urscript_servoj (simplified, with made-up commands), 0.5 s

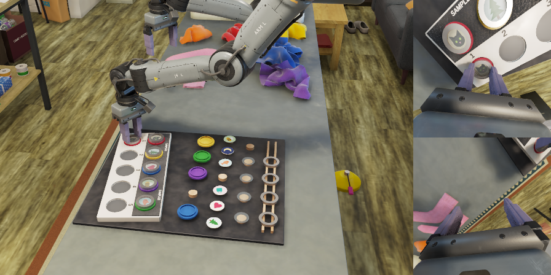R joints 15 4 -16 99 19 -114 32, 491 -188 238, 0 0 -100, 57 82 0, 94. L joints 26 -7 -18 50 -5 -77 -13, 539 77 47, 0 0 -100, 60 80 0, 35. Torso joints 712. Base. Camera 120 1257 859, 13 -82 -56, -99 -15 -1
right: servoj([0.2618, 0.0682, -0.2718, 1.7294, 0.3346, -1.9871, 0.5505])
right: rq_move(0)
left: servoj([0.4586, -0.1305, -0.3055, 0.8655, -0.0938, -1.3396, -0.2266])
left: rq_move(160)
set_torso([0.712])
set_base([0.000, 0.000, 0.0000])

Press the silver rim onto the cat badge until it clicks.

right: servoj([0.2579, 0.0699, -0.2724, 1.7350, 0.3348, -1.9902, 0.5513])
left: servoj([0.4391, -0.1247, -0.3126, 0.8474, -0.0913, -1.3043, -0.2253])
set_torso([0.711])
set_base([0.000, 0.000, -0.0001])
